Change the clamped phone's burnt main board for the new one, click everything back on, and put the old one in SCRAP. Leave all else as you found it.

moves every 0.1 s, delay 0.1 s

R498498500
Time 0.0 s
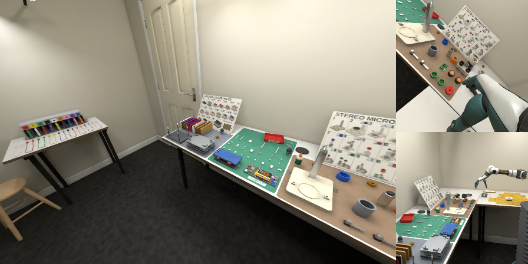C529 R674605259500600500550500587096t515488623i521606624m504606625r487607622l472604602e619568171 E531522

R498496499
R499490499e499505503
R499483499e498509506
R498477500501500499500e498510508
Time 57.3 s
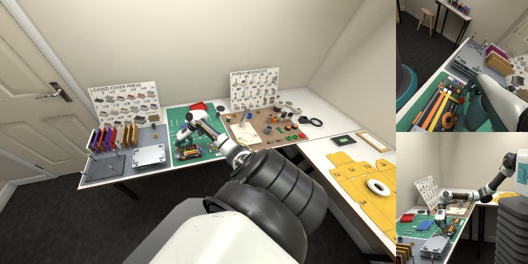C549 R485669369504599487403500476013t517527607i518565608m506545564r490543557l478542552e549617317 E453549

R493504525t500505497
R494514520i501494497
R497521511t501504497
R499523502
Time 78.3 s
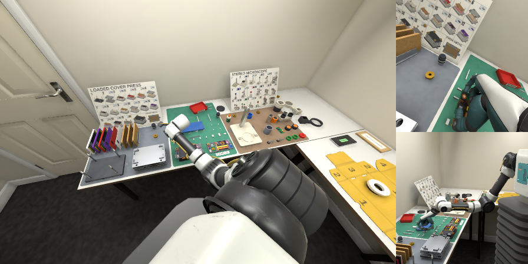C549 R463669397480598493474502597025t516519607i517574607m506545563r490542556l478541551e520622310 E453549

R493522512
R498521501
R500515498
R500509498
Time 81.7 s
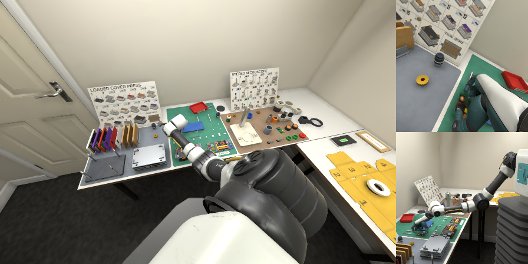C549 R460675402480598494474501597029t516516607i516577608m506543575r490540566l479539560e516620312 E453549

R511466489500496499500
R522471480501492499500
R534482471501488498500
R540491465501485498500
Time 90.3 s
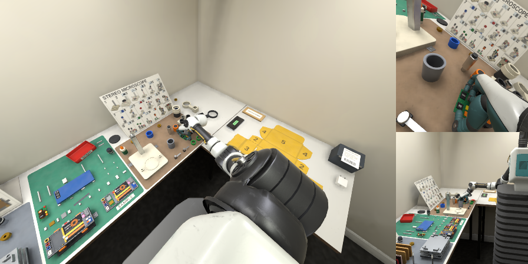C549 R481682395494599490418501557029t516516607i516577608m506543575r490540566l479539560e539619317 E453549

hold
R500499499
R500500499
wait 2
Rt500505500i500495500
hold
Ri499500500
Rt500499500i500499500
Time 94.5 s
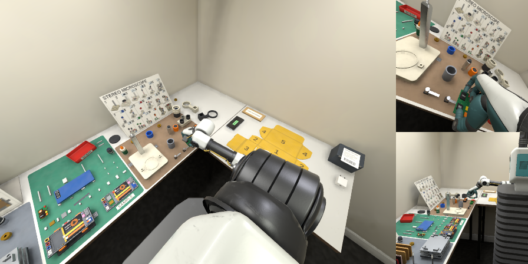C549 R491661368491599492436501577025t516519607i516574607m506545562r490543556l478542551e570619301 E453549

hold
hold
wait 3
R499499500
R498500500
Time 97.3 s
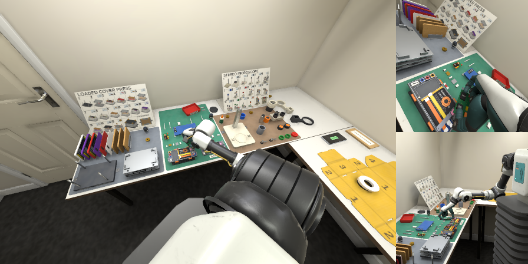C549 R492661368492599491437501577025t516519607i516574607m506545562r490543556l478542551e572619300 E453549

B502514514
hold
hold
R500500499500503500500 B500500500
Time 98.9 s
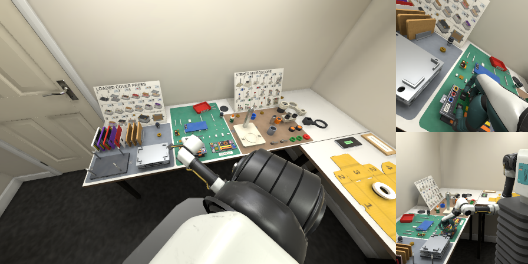C549 R486671362488599497478501598025t516519607i516574607m506545562r490543556l478542551e549633279 E453549

Rt501507498i501494499
hold
hold
hold
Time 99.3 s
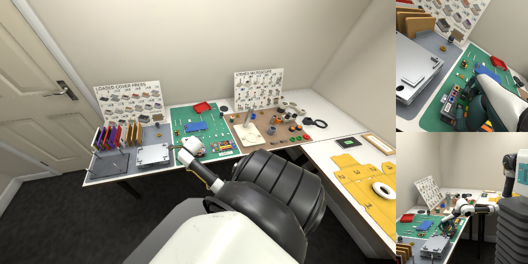C549 R486672362488599497478501597025t517519607i517574608m506545562r490543556l478542551e549633279 E453549

hold
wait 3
R498500499500501500500
R498501498
R498502498
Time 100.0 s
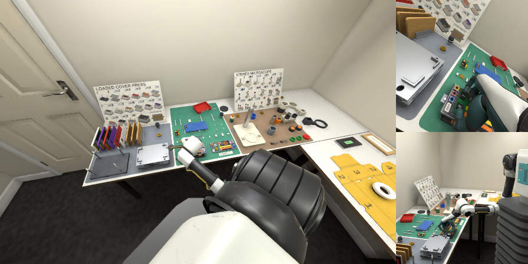C549 R486672362488599497478501598025t517519607i517574608m506545562r490543556l478542551e549633279 E453549

R499502499
R499502499
R499502499
hold
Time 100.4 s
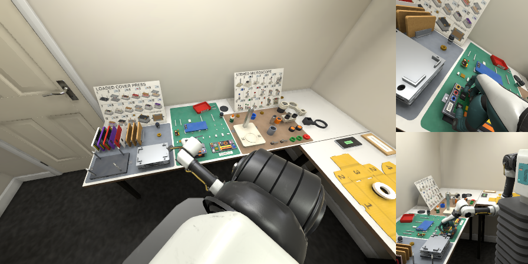C549 R486674362488599497479501598025t517519607i517574608m506545562r490543556l478542551e548633278 E453549

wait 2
Rt500503499i500496499
Rt500500501i500499500
Rt499498500i500502500
Rt499497501i500503500
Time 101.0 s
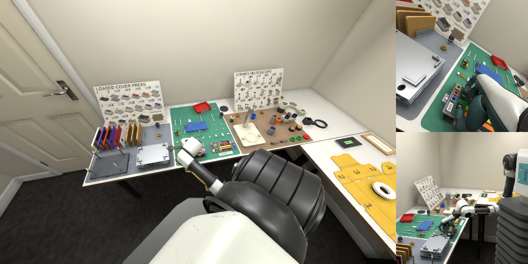C549 R485674362488599497479500598025t517519607i516574608m506545562r490543556l478542551e548633278 E453549

hold
Rt500498501
hold
Rt501498500
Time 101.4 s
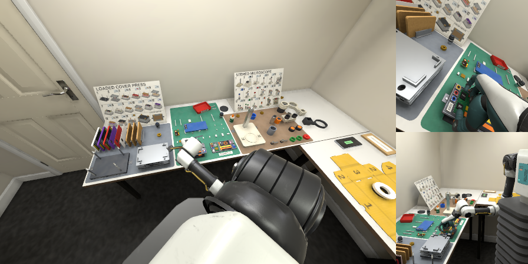C549 R485674362488599497479500598029t516517607i517576608m506545562r490543556l478542551e548633278 E453549

R500500499i500502501
R500498499t500498501
R500496500i499502501
R499494500t500499500
R499494500t499499500m500498512r500497510l501497508
R499496499t500508499i501493498m500498510r500497509
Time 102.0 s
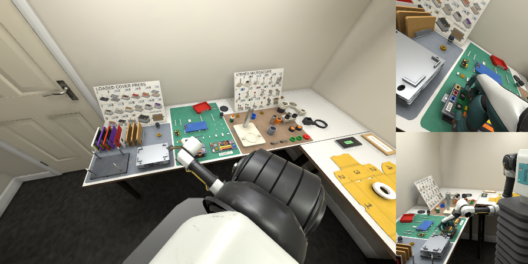C549 R486673362488599497479501598031t516516608i516578609m506545562r490543556l478542551e548633278 E453549

Rt500501500i500500499m500500509r500499508l501499507
Rt501508498i501493497m500501501r500500501l500500501
Rt500497500i500503500m500500502r500500501l500500501
R500498500t500503500i500495501
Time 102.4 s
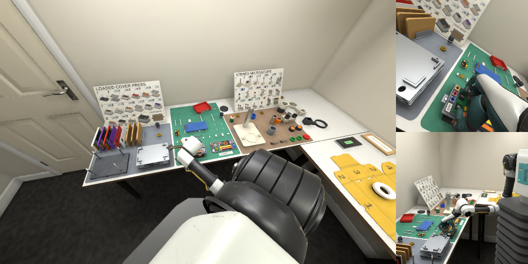C549 R486672362488599497479501598024t516520607i516575607m507544573r490540565l479539559e548633278 E453549

R502496500500496500500i500496501
R504493500500491500500t501503500
R507494500499487501500t501502500
R509496501499484502500t500501499i500497499
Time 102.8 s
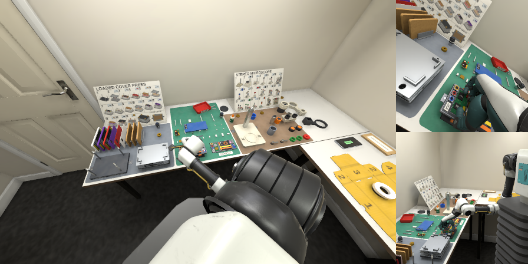C549 R487671362488599496473501596019t516522607i517570608m507543574r490540566l479539559e551632280 E453549

R510498501499483502500t500507497i501492497m500500497r500500498l500501498
R509498501500482502500t500502499i500498499m500500499r500501500l501500500
R509499501500482501500t500499501i499503501m500500501r500500501l500500501
R509499501500482501500i499505502
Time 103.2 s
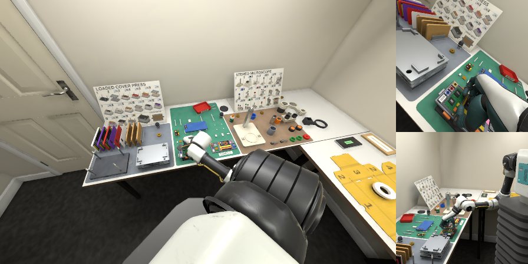C549 R490670363487599492452501588012t517527605i518564606m507543573r490540565l479539558e564627287 E453549

R509498501500482502500
R510499501499482502500
R510499502499483501500
R510499502499483501500
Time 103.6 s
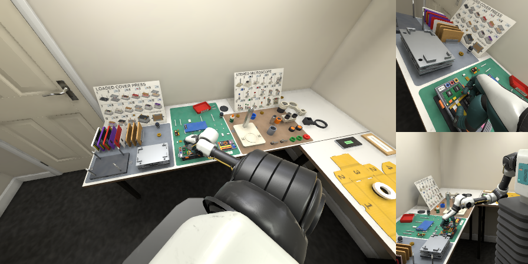C549 R494670363488599489432500573017t517524607i517569608m507543575r490540566l478539560e575618296 E453549

R509499501500482501500
R509499501500482502500
R509499501499482502500
R509499501499482502500
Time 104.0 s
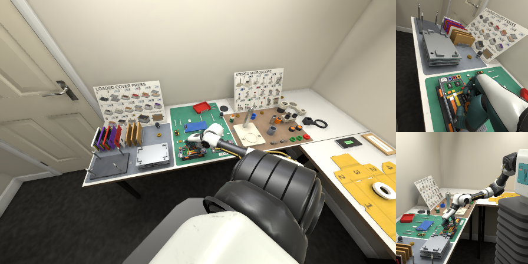C549 R498671364489598486416499554017t517524607i517569608m507543575r490540566l478539560e582609304 E453549

R509498501499482501500
R509498501500483501500
R509498501500482501500
R509499501499482502500
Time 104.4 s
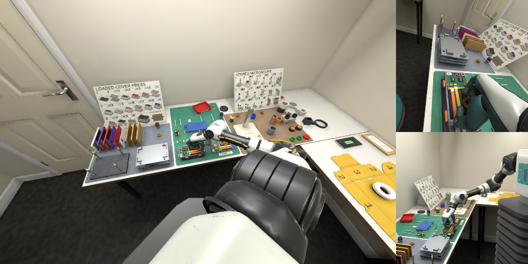C549 R502671364491598482405498532017t517524607i517569608m507543575r490540566l478539560e583602311 E453549

R509499501499482502500
R509499501500482501500
R509498501500482501500
R509498500499482501500
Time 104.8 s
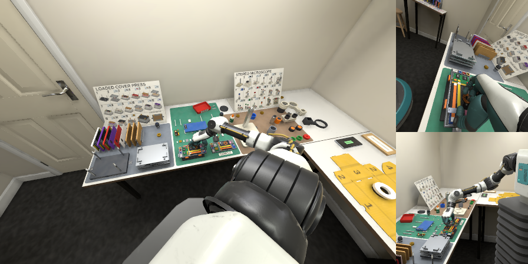C549 R506671365494598480400495508017t517524607i517569608m507543575r490540566l478539560e581600316 E453549

R508498500499484501500
R507499500500486501500
R505499500500490501500
R503499500500493500500
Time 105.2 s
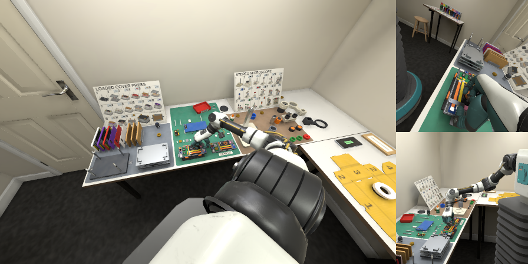C549 R510671365497598479401494486017t517524607i517569608m507543575r490540566l478539560e577602318 E453549

hold
R500498499500499500500
hold
hold
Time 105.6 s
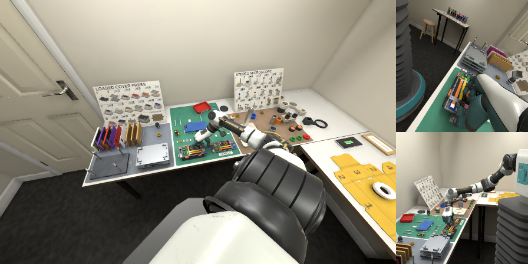C549 R511671365498598478402493479017t517524607i517569608m507543575r490540566l478539560e575602319 E453549

hold
R499502498
R499506497
R498506497
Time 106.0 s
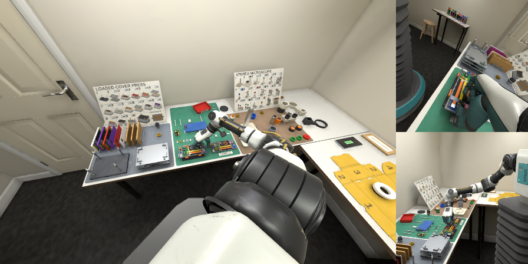C549 R511671365498598478402493479017t517524607i517569608m507543575r490540566l478539560e575602319 E453549

R497503498
R496500498
R496500498
R495500498
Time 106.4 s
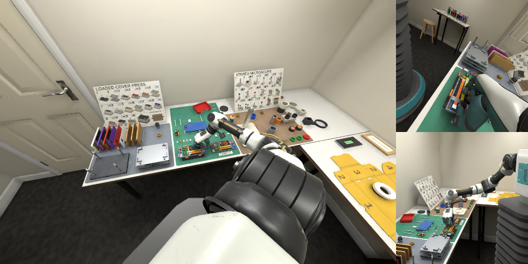C549 R510673364498598478402493479017t517524606i517569608m507543575r490540566l478539560e574604318 E453549

R495500498
R495499498
R495499498
hold
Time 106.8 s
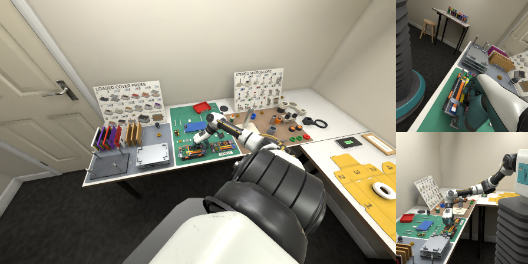C549 R509673364498598478402493479017t517524606i517569608m507543575r490540566l478539560e573605318 E453549

hold
hold
hold
R500496500t500501500
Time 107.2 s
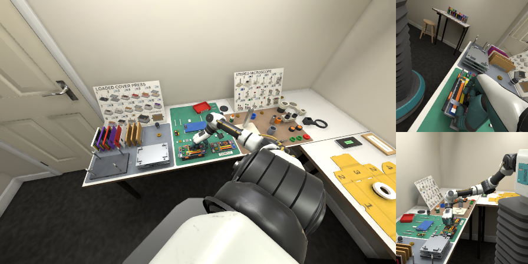C549 R508673364498598478402493479017t517524607i517569608m507543575r490540566l478539560e573606318 E453549

R500493500500500499500
R493492500501500498500
R484493499501499496500
R480496498501499495500
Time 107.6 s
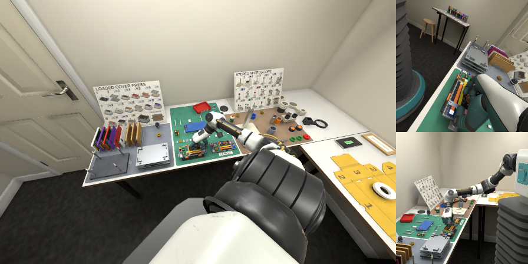C549 R507671364499598479402495479017t517525607i517569608m507543575r490540566l478539560e573605318 E453549

R482498498501499496500
R488499498501499497500
R492498499
R496498499500500499500
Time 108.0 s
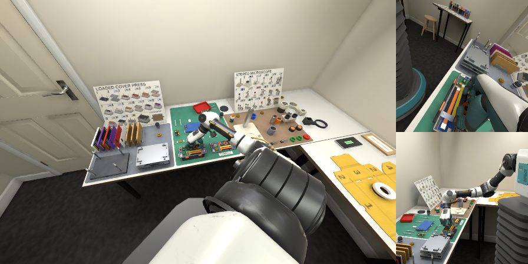C549 R501671364505598480402500478017t517525607i517569608m507543575r490540566l478539560e567610317 E453549

hold
hold
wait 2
R499502496
R498505492
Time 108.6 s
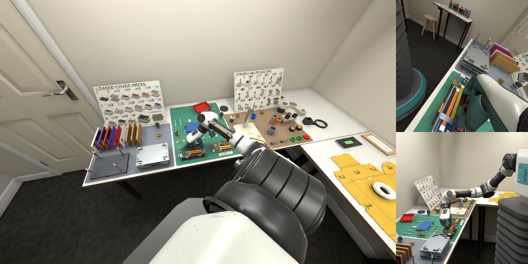C549 R500671363505598480402500478017t517525607i517569608m507543575r490540566l478539560e565611317 E453549

R498506493
R499504496
R500503498
R500503498
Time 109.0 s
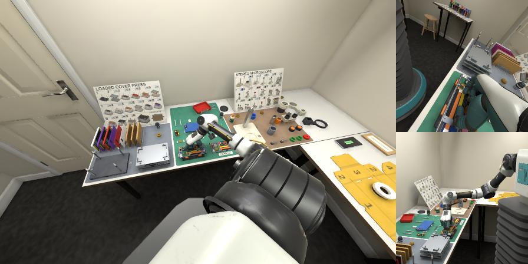C549 R500673362505598480402500478016t517525607i517569607m507543575r490540566l478539560e565612316 E453549

R500504499
R500505499t500499500
hold
hold
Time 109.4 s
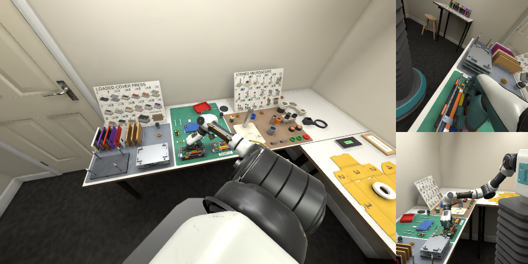C549 R500673362505598480402500478017t517524605i517569607m507543575r490540566l478539560e565613316 E453549

Rt500500501i500501501
Rt500500502
hold
Ri499501502
hold
R500505498t499499502
R500506499
R500507499t499499502
hold
R500508498
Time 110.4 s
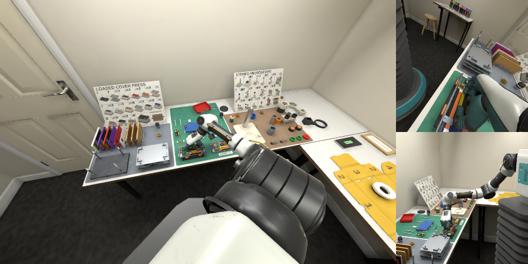C549 R500673362505598480402501478017t517525606i517569607m507543575r490540566l478539560e564613316 E453549

Ri499502502
Rt499499503
hold
Ri499502503
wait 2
R501509499t499499503
R501510499
R501511499i499503503
R501512498
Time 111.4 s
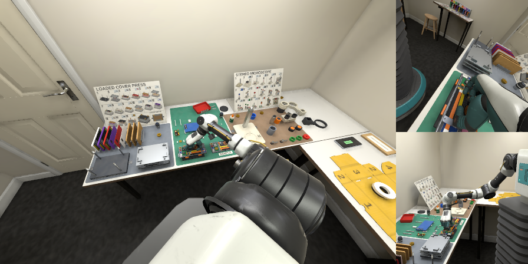C549 R500673363505598481402501478017t517524606i517569608m507543575r490540566l478539560e564613316 E453549

Ri499504503
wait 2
R501513498
R501515498
Ri499505503
hold
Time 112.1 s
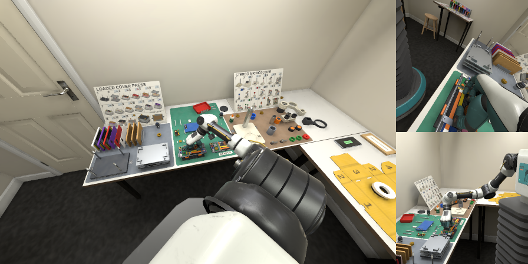C549 R499673363505598481403501478017t517524606i517569607m507543575r490540566l478539560e564613317 E453549

hold
R501511498i498505503
R501506498t498499504
R500501498t498499504
R500496498
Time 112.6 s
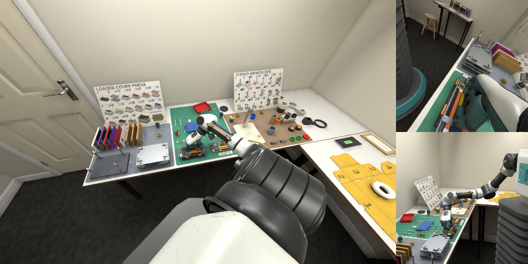C549 R500673363505598481402501478016t517525607i517570608m507543575r490540566l478539560e565613317 E453549

R499493498
R499492498
Rt500499499i500498499
R500496499t501500497i501496498
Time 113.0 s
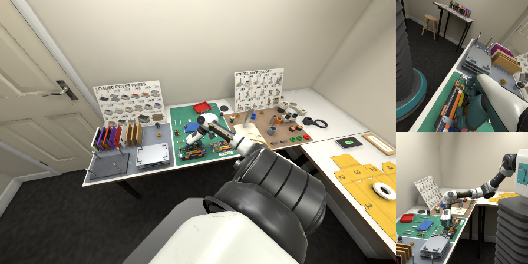C549 R500671361505598480402501478020t516524610i516574610m507543575r490540566l478539560e566611315 E453549

Rt501501497
hold
hold
R503493500501500500500t499489504i498512505
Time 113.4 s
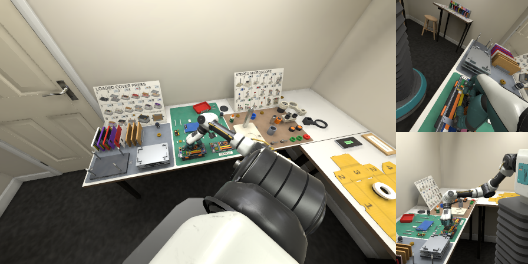C549 R500671361505598480402500478017t516524607i517570608m507543575r490540566l478539560e567611316 E453549

R508487501502500501500t499484512i498520516
R518487503504500502500t499480516i499518515
R526491504505500503500t501486512
R526495504505500504500i500504502
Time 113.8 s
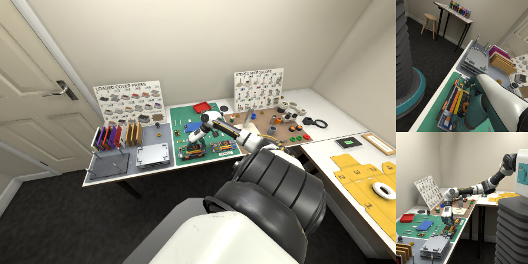C549 R505667363503599483402500478047t516505622i515591624m507543575r490540566l478539560e573606317 E453549

R520496503504500503500t499497502i500502501
R513497502503501502500t499499500
R507498501
R503499500
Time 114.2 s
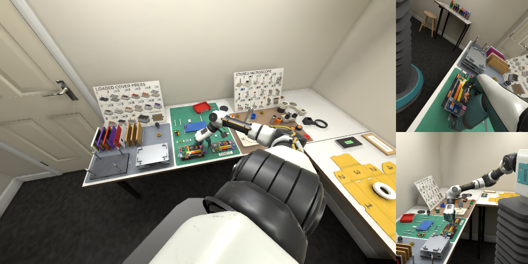C549 R512666364499599489402497479053t515501624i515593625m507543575r490540566l478539560e583593320 E453549

hold
hold
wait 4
R499500499
R499502499
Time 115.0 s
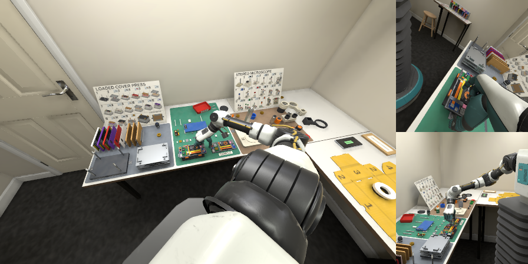C549 R513666365499599489402497479053t515500624i515593626m507543575r490540566l478539560e584593320 E453549

R500503499
R500502500
R499502500
R499502499501499500500
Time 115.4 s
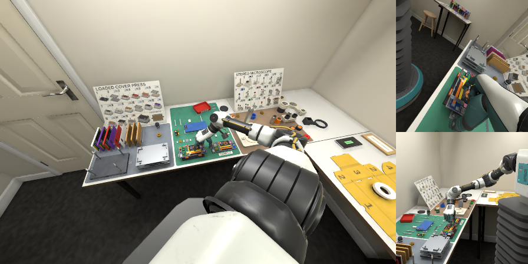C549 R513668365499599489402497479053t515500624i515593626m507543575r490540566l478539560e583594319 E453549

R499503499
R499502499
hold
hold
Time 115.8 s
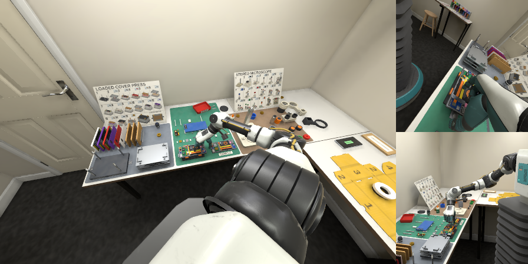C549 R513669365499599489403497478053t515500624i515593626m507543575r490540566l478539560e582596318 E453549

R499500500
hold
R498499501
hold
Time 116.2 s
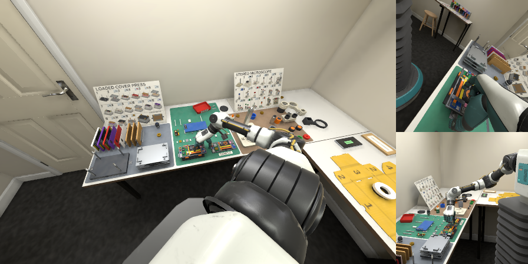C549 R512669365499599489403497478053t515500624i515593626m507543575r490540566l478539560e582597319 E453549

hold
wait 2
R499501500
R500503500
R500505499i499501499
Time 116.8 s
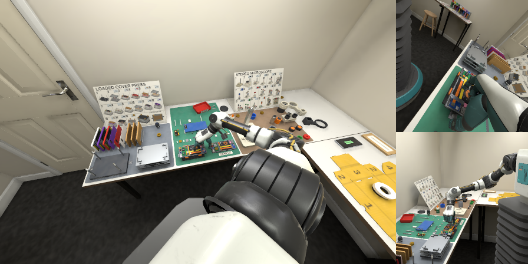C549 R512669365499599489403497478053t515500624i515593626m507543575r490540566l478539560e581597319 E453549

R501506499
hold
hold
Ri500499501
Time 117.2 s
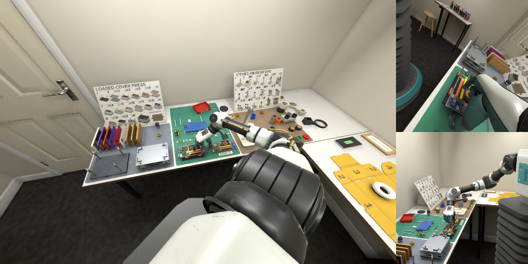C549 R512670366497599489403495478053t515500624i514595624m507543575r490540566l478539560e581598319 E453549

hold
hold
R500507499i501498501
R500508499
hold
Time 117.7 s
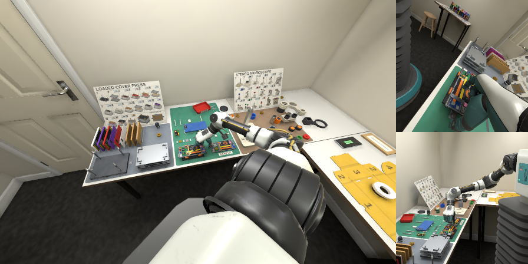C549 R512670366497599489403494478053t515500624i515594625m507543575r490540566l478539560e581597319 E453549

Ri500498501
R500508499
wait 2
R501510499i500498500
R501512499
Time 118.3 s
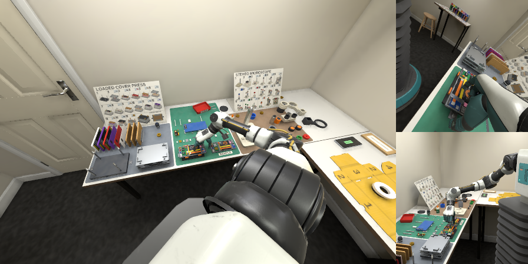C549 R512670366496599489403493478053t515500624i515594626m507543575r490540566l478539560e580598319 E453549

Ri500497500
hold
hold
Ri499497501
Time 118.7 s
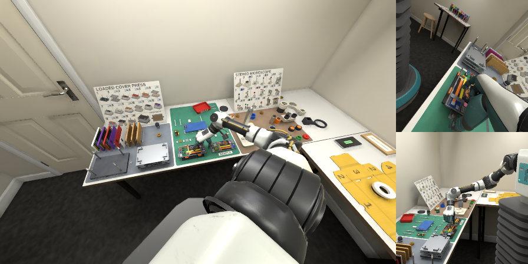C549 R512670367495599489403492478053t515500624i516594625m507543575r490540566l478539560e580598320 E453549

R502511498
Ri499496501
hold
R501512499i499495501
R501514499i499495502
R502515499
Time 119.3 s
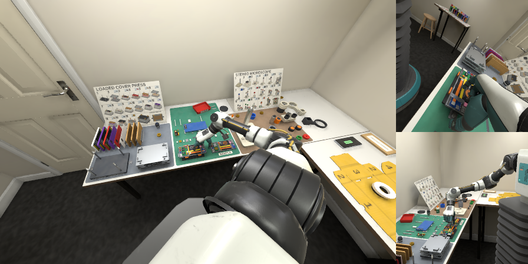C549 R512670367494599489403492477053t515500624i515594625m507543575r490540566l478539560e580598320 E453549

hold
Ri499495501
hold
Ri499494500
R501515498501501493500i499493500
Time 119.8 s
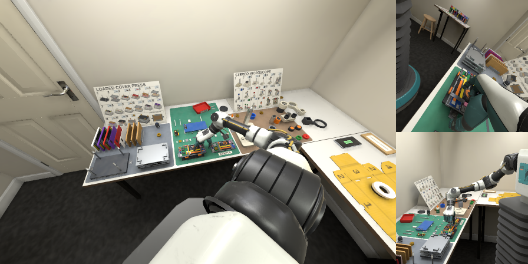C549 R512670367493599488403491477054t515500624i515595626m507543575r490540566l478539560e579598320 E453549

hold
R501514498
R501511498
R501508498
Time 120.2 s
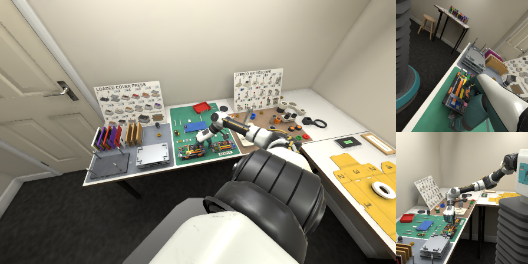C549 R512670367493599488403490478053t515500624i515594625m507543575r490540566l478539560e580598320 E453549

R501505498i499494501
R500502498
R500499498
R499496499i499494501
